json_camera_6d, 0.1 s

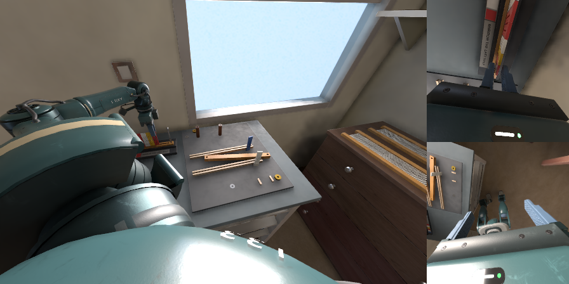R 363 19 93, 0 74 67, 68 49 -54, 110. L -292 -48 691, -1 75 67, -21 -65 73, 16. Base. Head 47 42. Camera 549, 0 -74 -67
{"right": {"position": [0.363, 0.019, 0.093], "rotation": [0.732, -0.456, 0.506, 0.681, 0.491, -0.543], "gripper": 0.110}, "left": {"position": [-0.292, -0.048, 0.691], "rotation": [-0.978, 0.132, -0.159, -0.206, -0.653, 0.729], "gripper": 0.016}, "base": [0.000, 0.000, 0.000], "head": [0.821, 0.734]}

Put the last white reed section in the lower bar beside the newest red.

{"right": {"position": [0.363, 0.019, 0.093], "rotation": [0.732, -0.456, 0.506, 0.681, 0.491, -0.543], "gripper": 0.110}, "left": {"position": [-0.288, -0.065, 0.674], "rotation": [-0.978, 0.132, -0.159, -0.206, -0.653, 0.728], "gripper": 0.016}, "base": [0.000, 0.000, 0.000], "head": [0.820, 0.734]}
